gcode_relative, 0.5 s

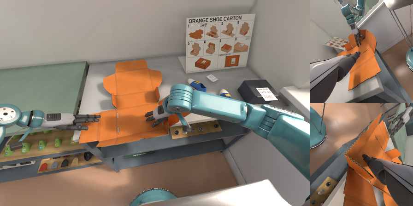R 447 -127 833, 29 -48 -83, 28 87 -40, 29, tips 56 104 74, 27 143 97, 4 152 103. L 454 274 819, 5 -13 -99, -25 96 -13, 28, tips 56 -104 75, 27 -143 96, 4 -151 106. Base. Head -10 52. Camera 150 -13 1331, 61 -11 -79, -17 -99 0

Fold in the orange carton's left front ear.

T1 G91 G1 X0.0 Y0.0 Z0.0 A0.0 B0.0 C0.0 S14.3
T2 G91 G1 X-66.1 Y18.3 Z-20.4 A-4.0 B-0.8 C7.8 S28.5
T2 M100 (middle) 0.0 -0.7 -1.0
